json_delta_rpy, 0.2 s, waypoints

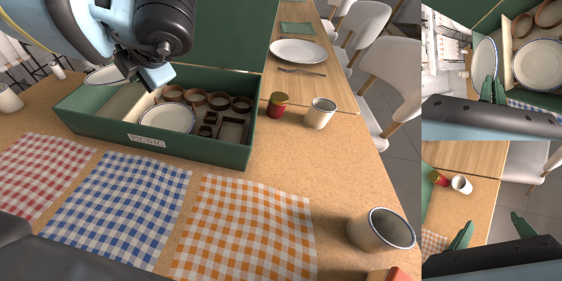R 591 -376 199, 39 18 -90, 42 -91 0, 81. L 541 270 187, 35 67 -66, -27 -60 -75, 4. Base. Head 14 50. Camera 237 19 389, 62 16 -77, 24 -97 0

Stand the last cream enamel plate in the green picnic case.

{"right": {"position": {"x": 0.0, "y": -0.1, "z": 0.2}}, "left": {"position": {"x": 6.4, "y": -38.7, "z": -0.6}, "rotation": {"roll": 0.0, "pitch": -1.0, "yaw": 5.9}, "grip": 0.00}, "head": {"pan": 0.0, "tilt": 0.1}}
